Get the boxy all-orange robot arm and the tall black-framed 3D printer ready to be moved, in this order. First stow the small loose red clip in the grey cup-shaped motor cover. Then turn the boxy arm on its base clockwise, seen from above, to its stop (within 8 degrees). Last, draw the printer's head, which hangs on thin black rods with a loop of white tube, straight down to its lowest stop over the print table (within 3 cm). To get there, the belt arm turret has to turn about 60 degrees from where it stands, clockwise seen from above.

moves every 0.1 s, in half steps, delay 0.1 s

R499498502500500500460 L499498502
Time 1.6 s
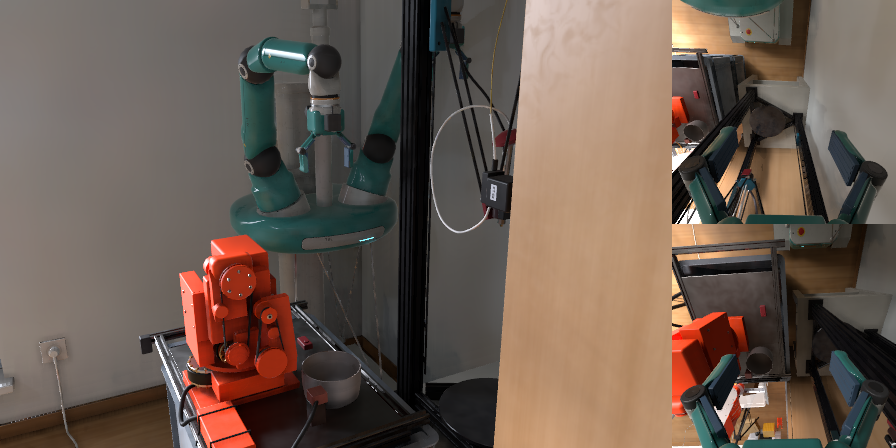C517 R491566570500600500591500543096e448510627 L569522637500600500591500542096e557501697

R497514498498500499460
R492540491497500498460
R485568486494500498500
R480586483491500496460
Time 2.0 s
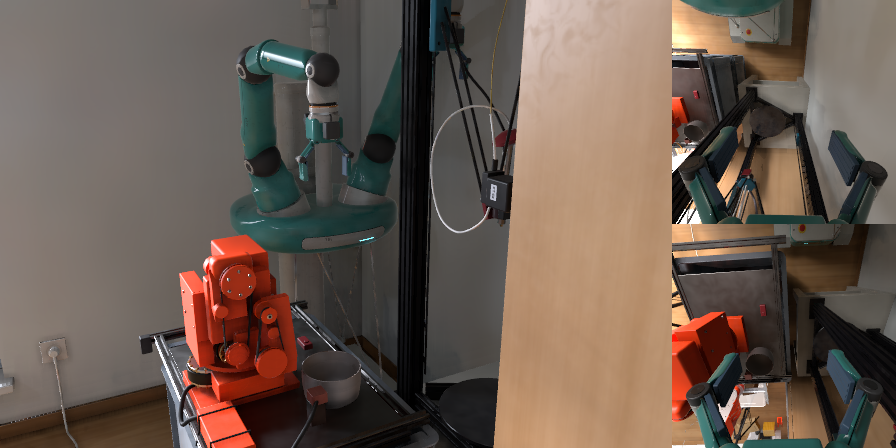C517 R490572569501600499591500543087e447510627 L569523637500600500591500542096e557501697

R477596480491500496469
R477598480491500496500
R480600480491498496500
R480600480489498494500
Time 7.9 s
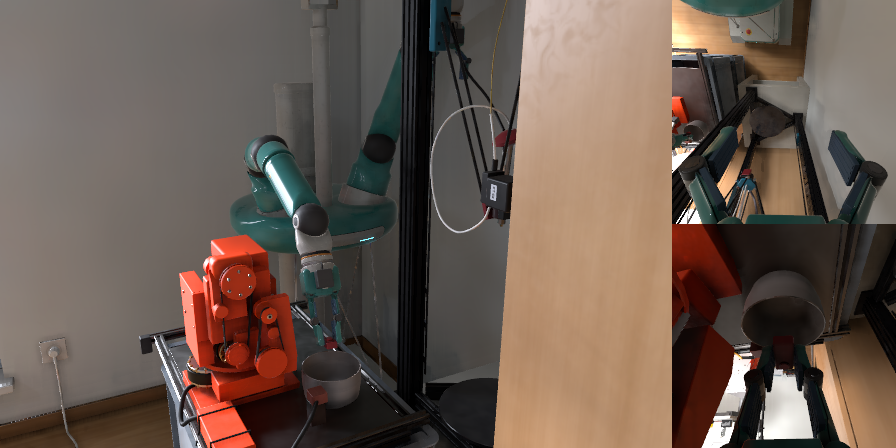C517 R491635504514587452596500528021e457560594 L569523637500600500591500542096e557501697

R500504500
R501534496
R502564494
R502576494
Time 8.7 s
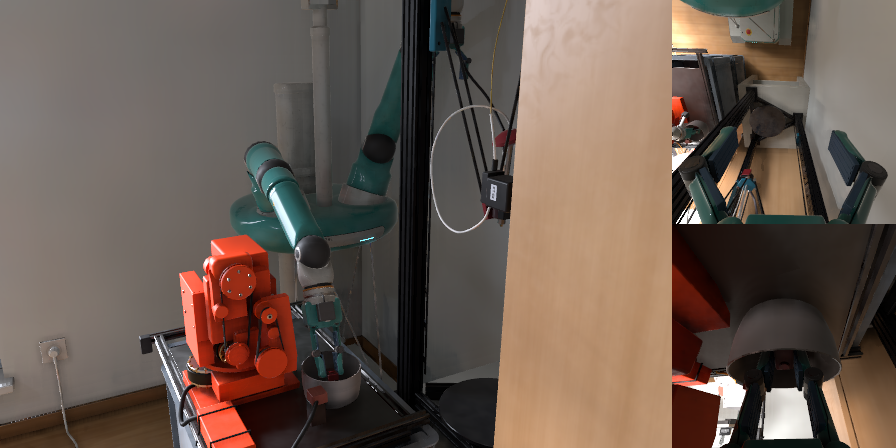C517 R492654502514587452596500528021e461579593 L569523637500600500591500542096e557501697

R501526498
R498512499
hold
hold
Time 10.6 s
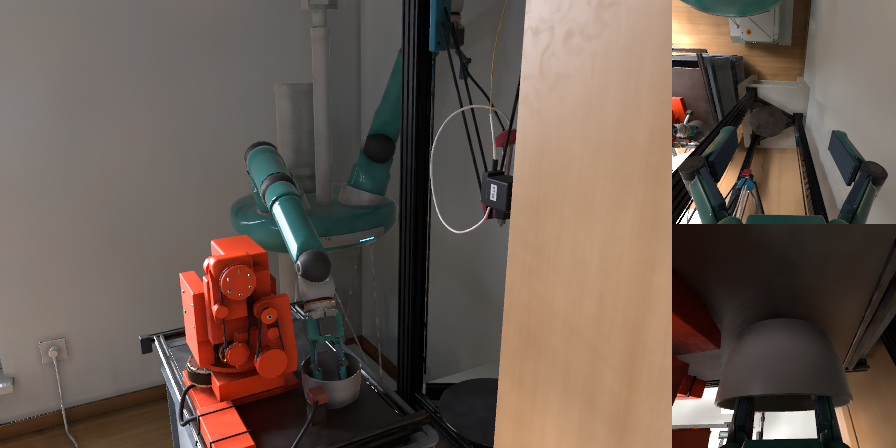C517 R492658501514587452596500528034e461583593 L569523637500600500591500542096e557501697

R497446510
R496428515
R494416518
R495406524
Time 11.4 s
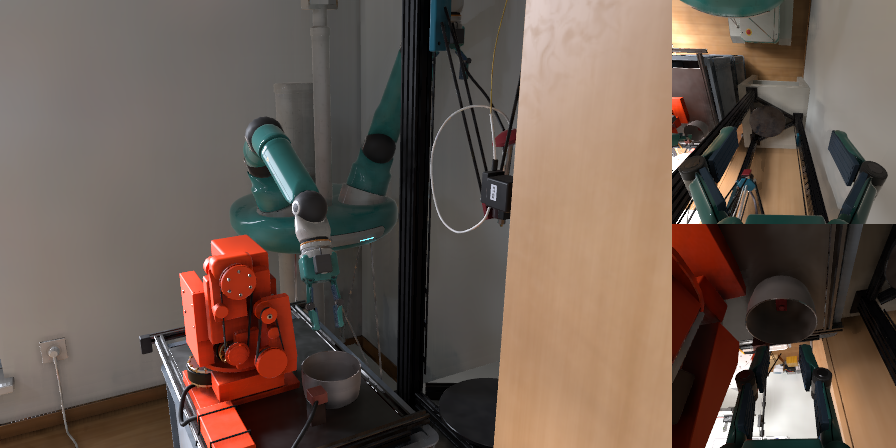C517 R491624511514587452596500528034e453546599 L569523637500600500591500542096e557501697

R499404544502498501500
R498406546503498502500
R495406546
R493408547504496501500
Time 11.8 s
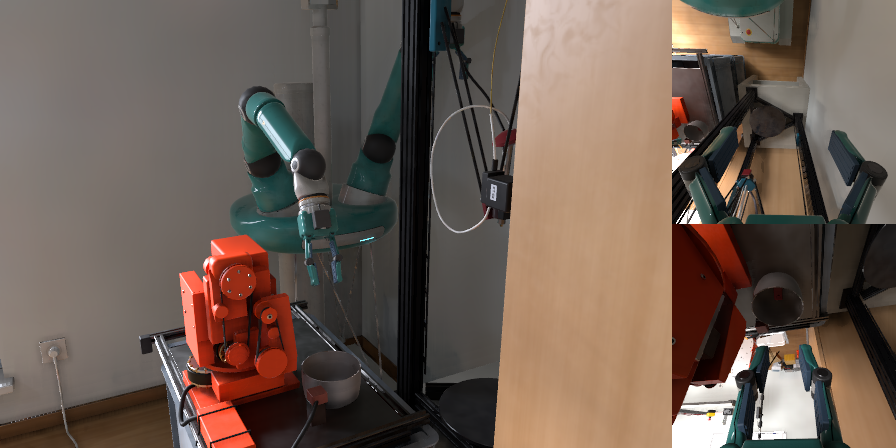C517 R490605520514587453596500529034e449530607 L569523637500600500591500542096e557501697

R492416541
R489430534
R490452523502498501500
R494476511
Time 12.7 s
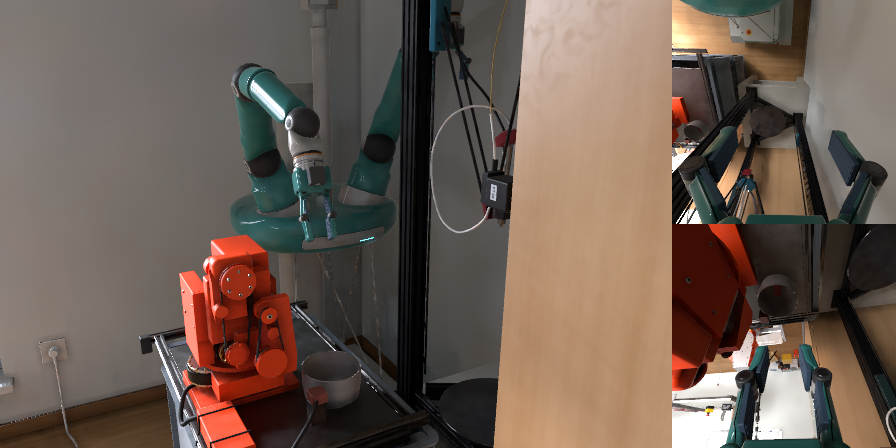C517 R488590528515588455595500531034e445520615 L569523637500600500591500542096e557501697

R470460520503496500540
R448448526503496502540
R430450527505494504540
R417460521506492502540
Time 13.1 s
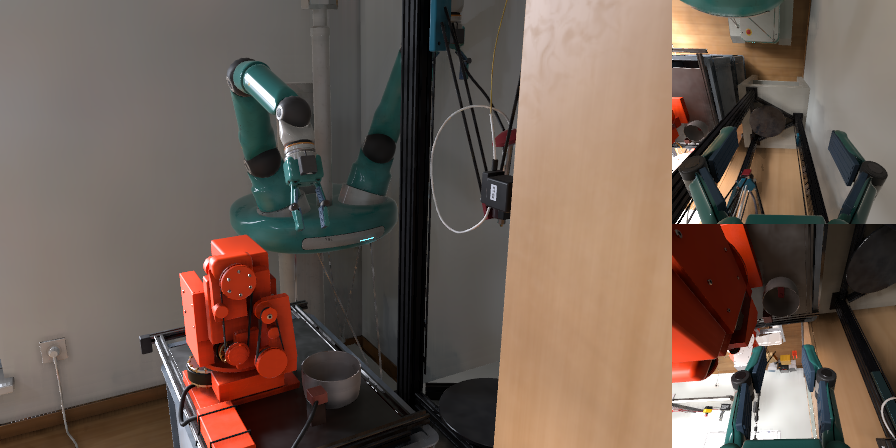C517 R480582532515589457594501534052e439515621 L569522637500600500591500542096e557501697

R406476512506492502538
R402492504506492502500
R401504499506492502500
R405518494506492502500
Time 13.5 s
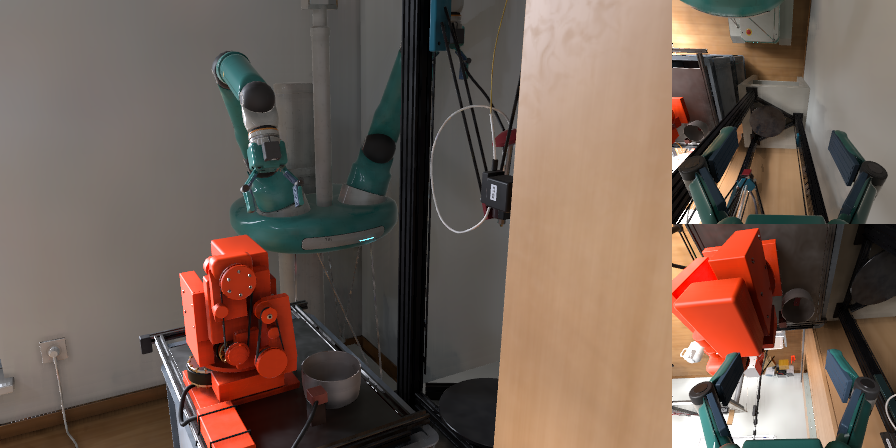C517 R461578534516591462592500540096e429513624 L569523637500600500591500542096e557501697

R413530490506494502500
R436550482505496504500
R461564476503496502500
R488568476
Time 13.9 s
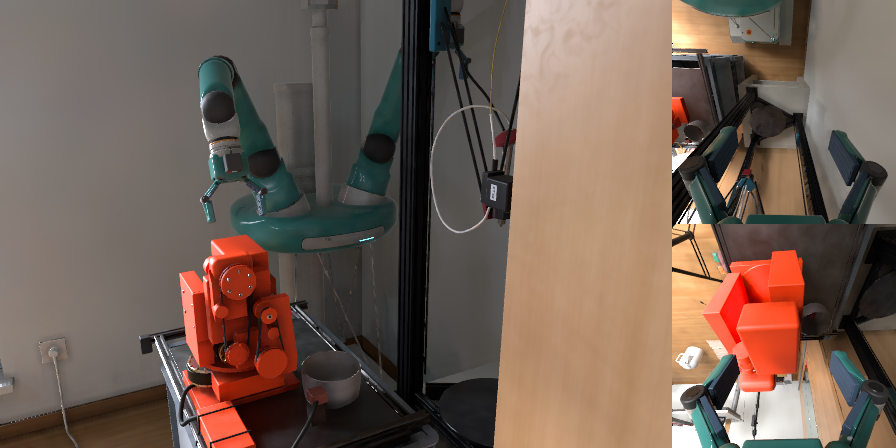C517 R445585532517592465590500543096e425516622 L569522637500600500591500542096e557501697

R501558478
R506544485
R506532489
R504516495
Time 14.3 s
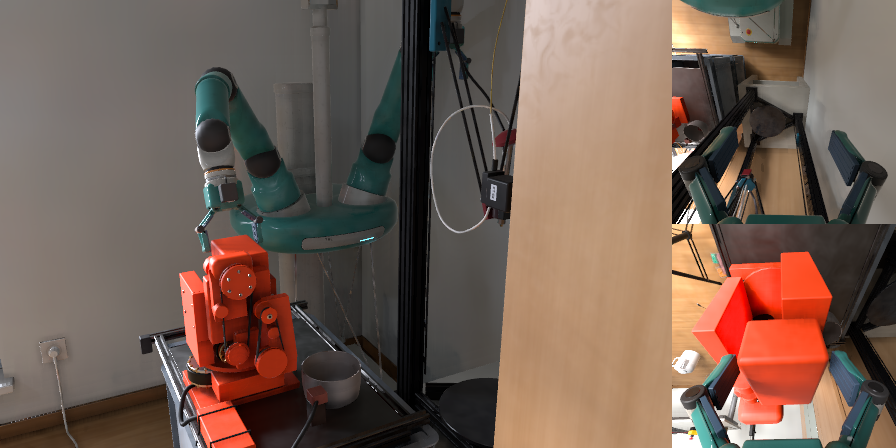C517 R444599527517593467590500544096e425523614 L569523637500600500591500542096e557501697

R501504498
hold
hold
R499498502500500500460
R499498502500500500460
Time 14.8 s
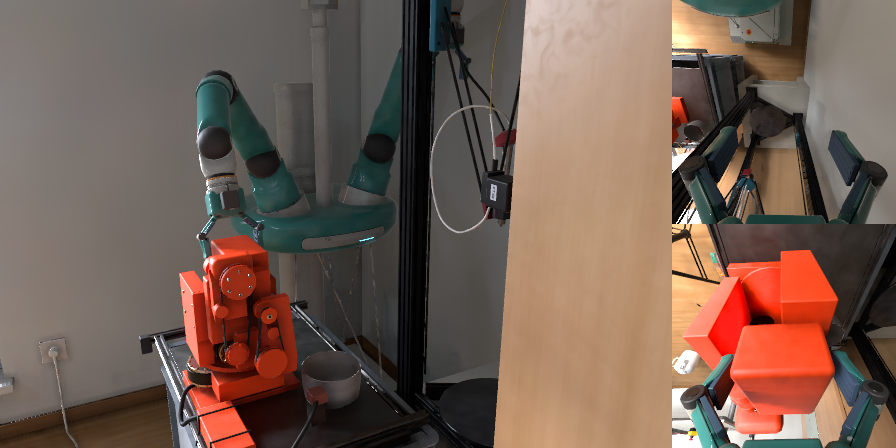C517 R445600526517593466590500544096e425524614 L569523637500600500591500542096e557501697

R499496502500500500460
R500496500500500500460
R500496500500500500460
R502498501500500500490
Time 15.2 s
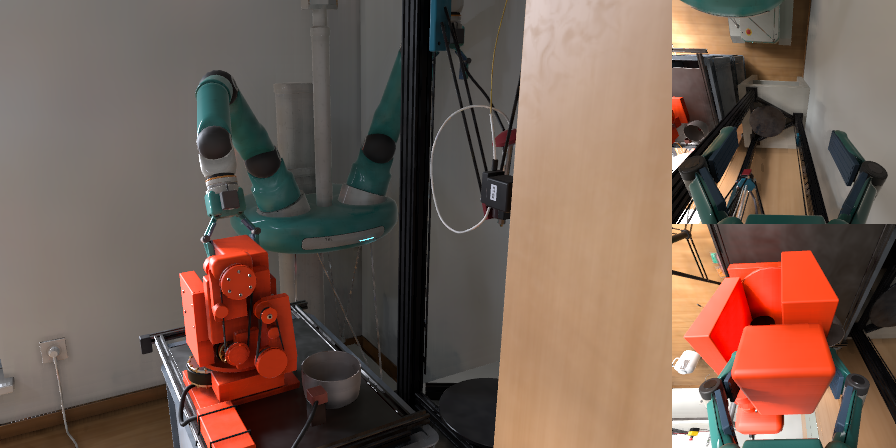C517 R444600526516593467590500544080e425524614 L569523637500600500591500542096e557501697

R502498501500502500490
R507498500500516500490
R514496501500530500500
R518496499500538500500
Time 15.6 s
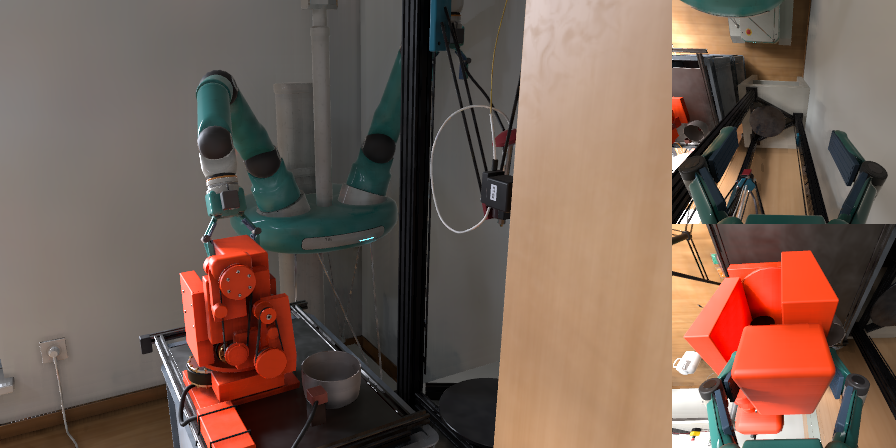C517 R445600527514593465593500538080e427523614 L569522637500600500591500542096e557501697

R518496499500538500500
R518498496500538500500
R518498496500538500500
R518498493500538500500
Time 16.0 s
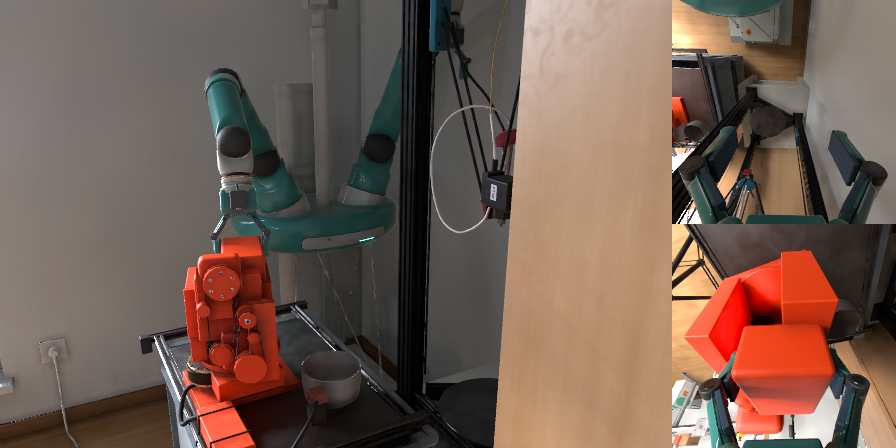C517 R449600526505593463599500515080e430523614 L569522637500600500591500542096e557501697

R518498493500540500500
R517498490500540500500
R517498490500538500500
R516498489500538500500
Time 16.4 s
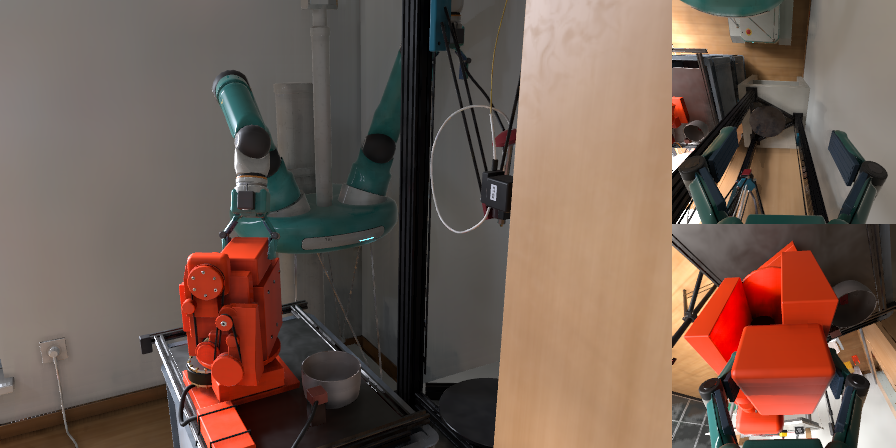C517 R452600525495593463599500486080e435524612 L569523637500600500591500542096e557501697

R514498488500538500500
R514498488500536500500
R511498488500534500500
R510498487500534500500
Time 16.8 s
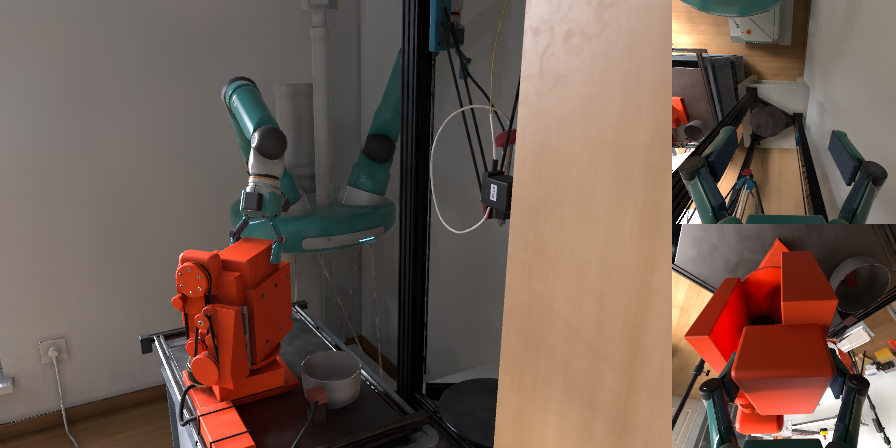C517 R455600523485593466592500460080e441528608 L569523637500600500591500542096e557501697

R508498489500530500500
R506498492500520500500
hold
hold
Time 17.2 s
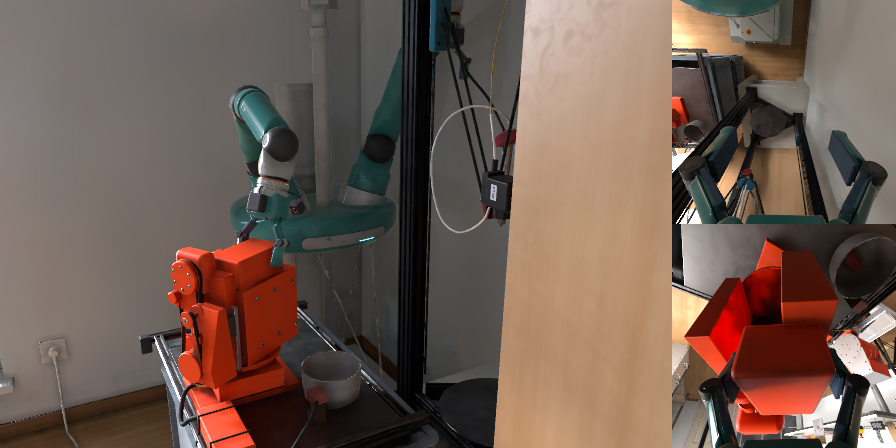C517 R457600521479593469583501444080e445533605 L569522637500600500591500542096e557501697

hold
R501496498498504499516 L500498500500500500460
L500498500500500500460
L500498500500500500460
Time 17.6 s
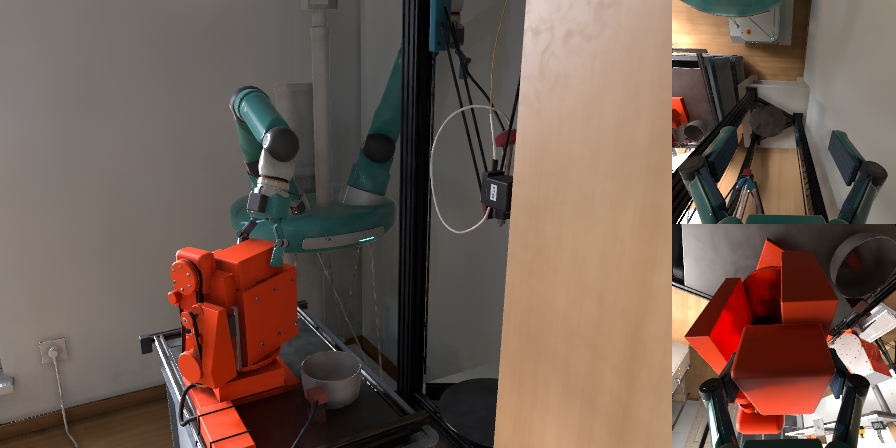C517 R457600521478593469583500444081e445533605 L569522637500600500591500542096e557501697

R500498500 L502496501500500500460
L500496503500500500467
L499498502
L499498502
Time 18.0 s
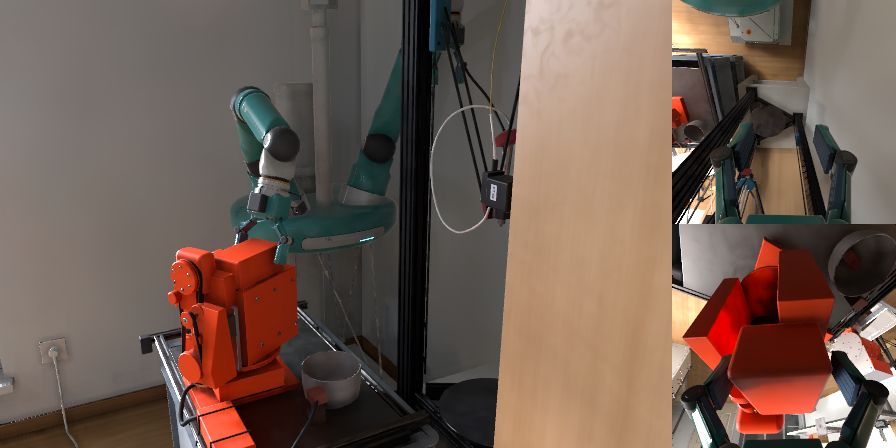C517 R457600520478593469582500442096e446533605 L569522637500600500591500542060e557501697

hold
R500494503 L500498500
R502480507 L500504490492506504500
R508462513 L498514479487512508500
R513444520 L498522469480516513500
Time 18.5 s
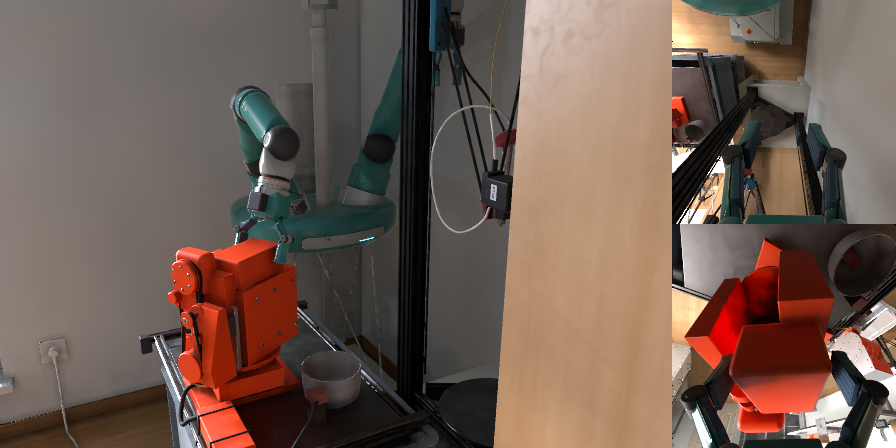C517 R458598521478593469582500442096e446531606 L569524635498600496592503540054e558501698

R516432522 L499526462475520514500
R516422525 L499530457471520516500
R517422528 L497532453471518516500
R515432524 L497532450468514516500
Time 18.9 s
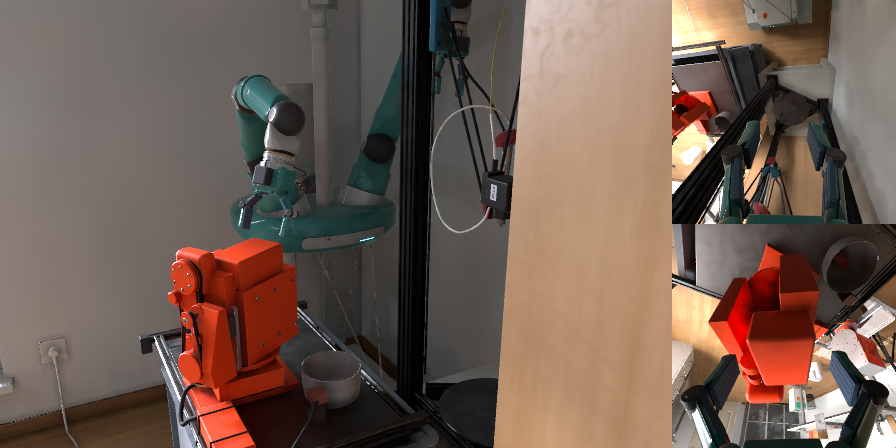C517 R461584526478593469582500442096e446525611 L569530626486597480595519525054e560501702

R510448517 L498534449466512515500
R506470509 L501536446465510514500
R502488504 L499536442465506514500
L498538439463502513500
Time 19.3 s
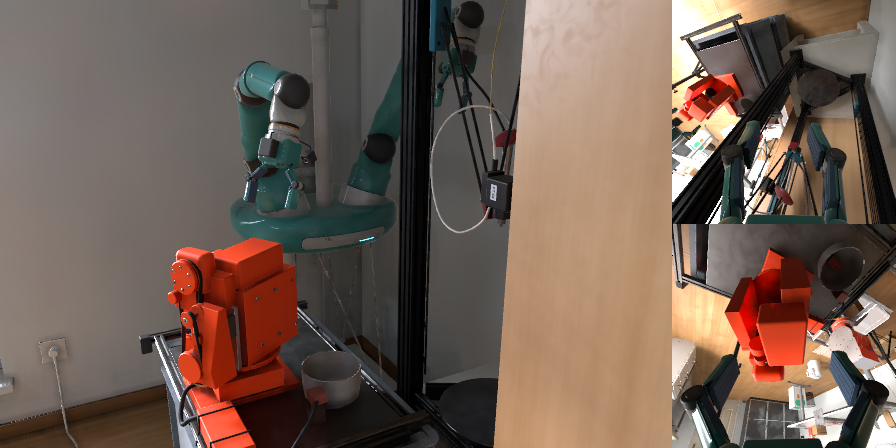C517 R463575529478593469582500442096e447523613 L569538615473588460594533510054e563502705

L499542437462500511500
L499544434462496507500
L500546430462490504500
L501550426463486500500
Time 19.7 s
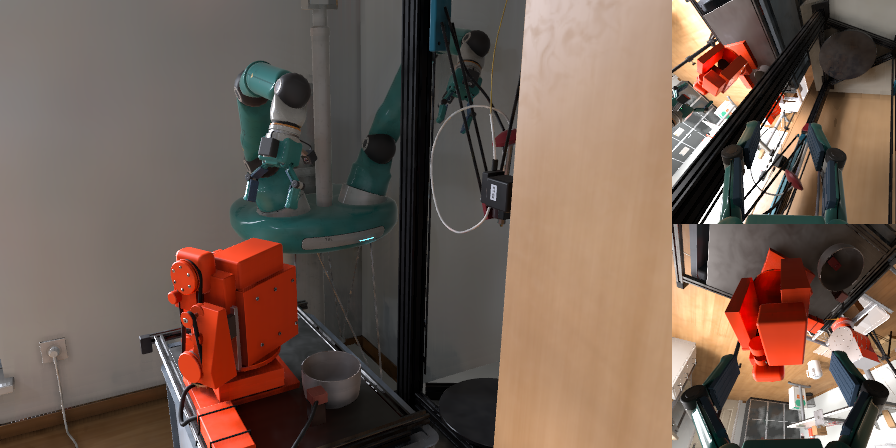C517 R463575529478593469582500442096e447523613 L568548601468572439591541501054e565503704

L505554424466482495500
L503554422471478489500
L503554422476476482500
L502552427481476478500
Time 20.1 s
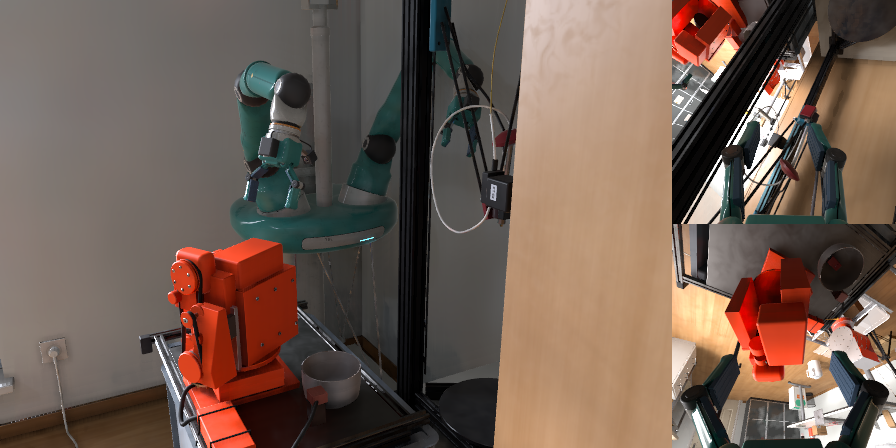C517 R463575529478593469582500442096e447523613 L569559584481557420593537505054e566505696

L503550430486474475500
L503548435491474471500
L501542441497476470500
L501536446500476470500
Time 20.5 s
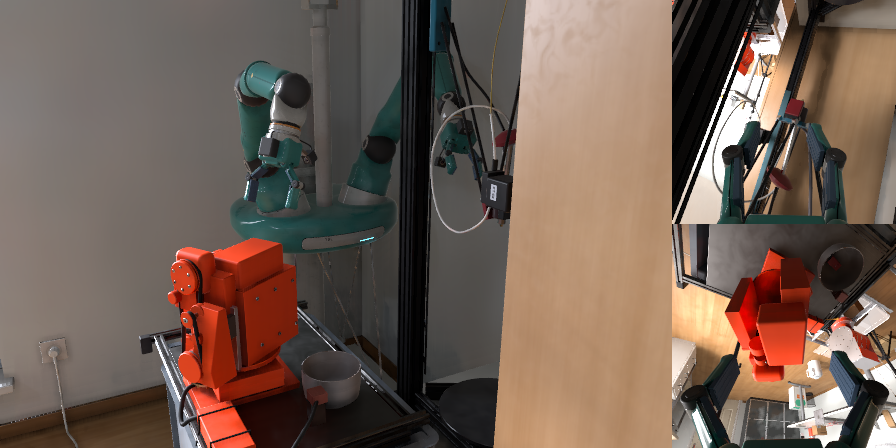C517 R463575529478593469582500442096e447523613 L570571570506552415596521519054e564509682

R499496502 L501534451503476472500
L501526458502480477500
L499520472503486482500
L498510486503492490500
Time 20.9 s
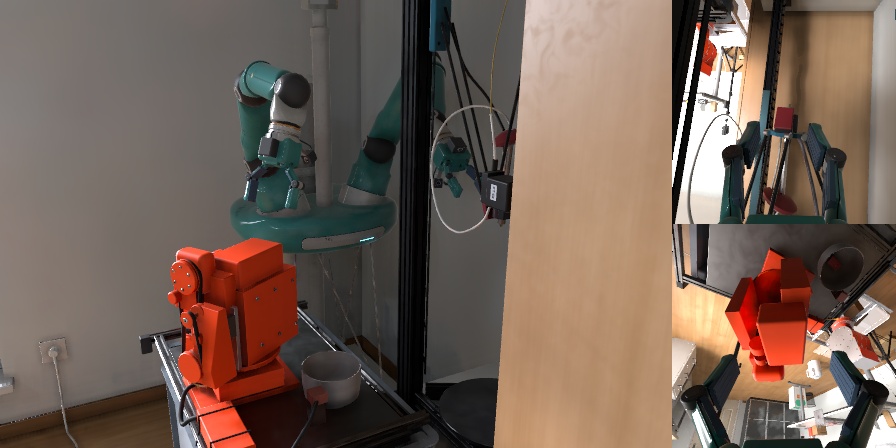C517 R463575528478593469582500442096e447523613 L571578560528550418594503534054e559515670

L498500496
hold
hold
hold
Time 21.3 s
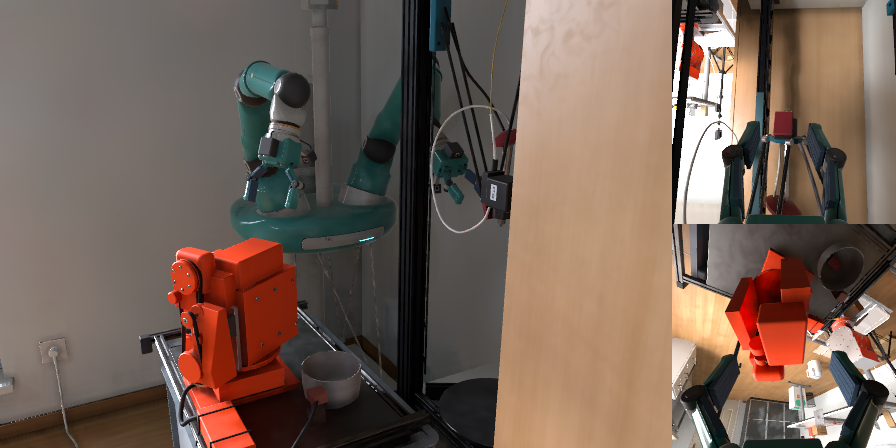C517 R463575529478593469582500442096e447523613 L571579559531550419593500536054e558515669

hold
L499494502
hold
L499494502
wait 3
